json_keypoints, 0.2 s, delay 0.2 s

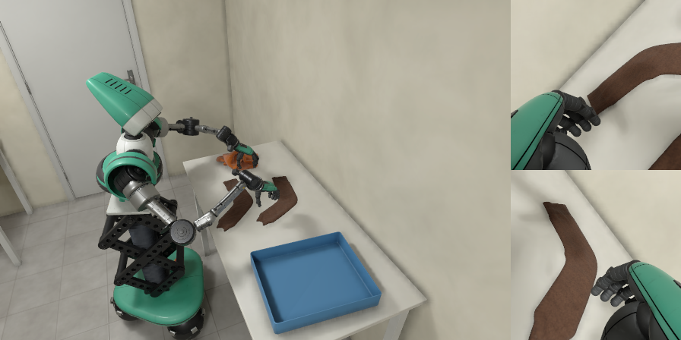R 586 -177 128, 3 2 -100, 80 60 4, 60, tips 15 9 124, 21 84 126, 4 84 125, -12 84 122, -27 88 109. L 543 97 141, 0 0 -100, -100 -1 0, 59, tips 15 -10 124, 21 -84 126, 4 -84 125, -12 -84 122, -27 -87 109. Base. Camera 375 -1350 1123, 12 81 -57, 99 -16 -3
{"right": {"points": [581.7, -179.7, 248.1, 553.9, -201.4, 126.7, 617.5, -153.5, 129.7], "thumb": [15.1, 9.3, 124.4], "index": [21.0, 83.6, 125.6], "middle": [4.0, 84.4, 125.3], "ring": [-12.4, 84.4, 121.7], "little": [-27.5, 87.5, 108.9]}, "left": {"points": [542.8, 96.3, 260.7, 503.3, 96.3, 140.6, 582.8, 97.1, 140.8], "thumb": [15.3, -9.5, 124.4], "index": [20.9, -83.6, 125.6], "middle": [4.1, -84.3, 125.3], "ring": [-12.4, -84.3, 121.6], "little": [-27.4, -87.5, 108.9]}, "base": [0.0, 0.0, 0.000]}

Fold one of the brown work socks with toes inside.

{"right": {"points": [581.7, -179.5, 220.2, 560.5, -196.2, 99.1, 611.0, -158.1, 101.5], "thumb": [15.1, 17.9, 123.9], "index": [21.0, 77.3, 125.1], "middle": [4.1, 79.3, 124.9], "ring": [-12.4, 79.9, 121.7], "little": [-27.5, 82.2, 108.8]}, "left": {"points": [635.1, 102.7, 226.4, 605.7, 101.9, 105.5, 671.7, 104.0, 107.5], "thumb": [15.3, -17.1, 124.4], "index": [20.9, -75.7, 125.5], "middle": [4.1, -76.3, 125.3], "ring": [-12.4, -76.6, 121.6], "little": [-27.3, -78.7, 109.2]}, "base": [0.0, -0.1, 0.000]}
